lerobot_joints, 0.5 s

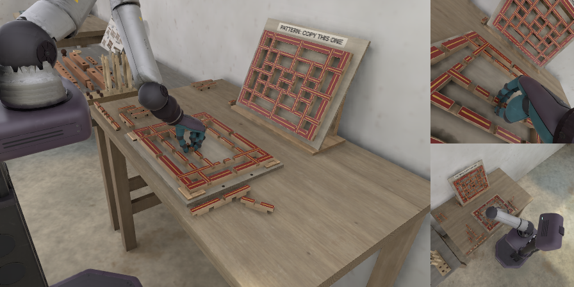R joints -35 67 -38 129 -21 -51 50, 444 -5 848, 3 1 -100, 100 -1 3, 11, tips 15 31 125, 24 57 126, 6 57 125, -10 43 56, -22 41 51. Torso joints 782. Base. Camera -10 -769 1377, 51 70 -50, 82 -57 3
{"j1.pos": -34.8, "j2.pos": 66.9, "j3.pos": -38.0, "j4.pos": 129.1, "j5.pos": -21.1, "j6.pos": -51.2, "j7.pos": 49.5, "grip.pos": 11, "thumb_x.pos": 14.9, "thumb_y.pos": 31.3, "thumb_z.pos": 124.7, "index_x.pos": 23.6, "index_y.pos": 57.2, "index_z.pos": 125.5, "middle_x.pos": 6.3, "middle_y.pos": 57.4, "middle_z.pos": 125.4, "ring_x.pos": -9.9, "ring_y.pos": 43.0, "ring_z.pos": 56.0, "little_x.pos": -21.7, "little_y.pos": 41.4, "little_z.pos": 50.8, "t1.pos": 782.0, "forward.pos": 0.0, "left.pos": 0.0, "turn_left.pos": 0.0}

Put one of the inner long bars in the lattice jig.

{"j1.pos": -34.9, "j2.pos": 67.1, "j3.pos": -38.0, "j4.pos": 129.1, "j5.pos": -20.9, "j6.pos": -51.3, "j7.pos": 49.5, "grip.pos": 24, "thumb_x.pos": 14.9, "thumb_y.pos": 26.4, "thumb_z.pos": 124.7, "index_x.pos": 23.6, "index_y.pos": 64.0, "index_z.pos": 125.5, "middle_x.pos": 6.3, "middle_y.pos": 64.3, "middle_z.pos": 125.4, "ring_x.pos": -9.9, "ring_y.pos": 41.0, "ring_z.pos": 62.0, "little_x.pos": -20.8, "little_y.pos": 39.3, "little_z.pos": 57.5, "t1.pos": 781.9, "forward.pos": 0.1, "left.pos": 0.0, "turn_left.pos": 0.0}
